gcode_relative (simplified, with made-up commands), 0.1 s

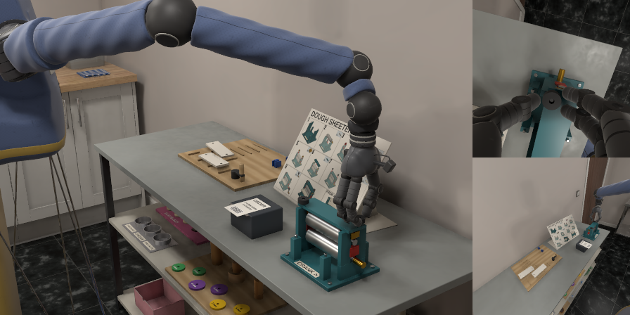R 838 -813 177, 0 0 -100, -91 -42 0, 31, tips 0 -28 176, 15 26 178, -15 26 178. Base. Camera 195 -2004 812, 26 90 -34, 96 -28 -3

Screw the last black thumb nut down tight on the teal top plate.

G91 G1 X-0.3 Y-0.6 Z-1.2 A0.1 B0.2 C10.0 S31.3
